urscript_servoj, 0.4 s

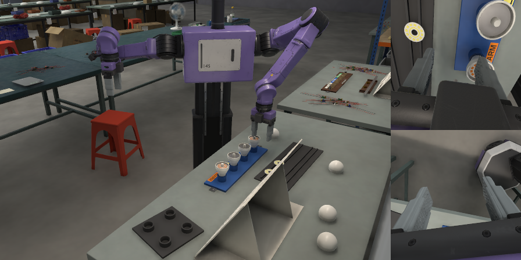R joints 119 112 83 126 -28 -146 -2, 309 -470 328, 0 0 -100, -97 24 -1, 75. L joints 125 25 31 122 -65 -47 42, 395 153 124, 0 0 -100, -70 -72 0, 62. Torso joints 836. Base. Camera 1653 -230 770, -90 7 -43, 8 100 -1
servoj([2.0768, 1.9461, 1.4402, 2.2027, -0.4970, -2.5452, -0.0291]) # right
rq_move(52) # right
servoj([2.1814, 0.4357, 0.5381, 2.1206, -1.1389, -0.8174, 0.7247]) # left
rq_move(87) # left
set_torso([0.836])
set_base([0.000, 0.000, 0.0000])

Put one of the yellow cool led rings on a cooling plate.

servoj([2.0783, 1.9471, 1.4365, 2.2023, -0.5005, -2.5433, -0.0321]) # right
servoj([1.9348, 0.4033, 0.6079, 1.6979, -0.9867, -0.8882, 0.4521]) # left
set_base([0.000, 0.000, -0.0003])
